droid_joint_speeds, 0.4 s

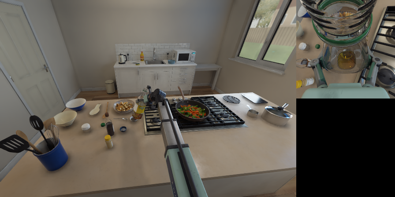R joints -1 101 123 125 38 -61 -23, 879 142 211, 59 55 -58, 43 -83 -35, 77. Torso joints 631. Camera 45 161 730, 86 -8 -51, -9 -100 0

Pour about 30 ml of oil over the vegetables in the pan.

[-0.31, -0.03, 0.048, 0.048, 0.00, -0.09, -0.60, 0.25, 0.000]
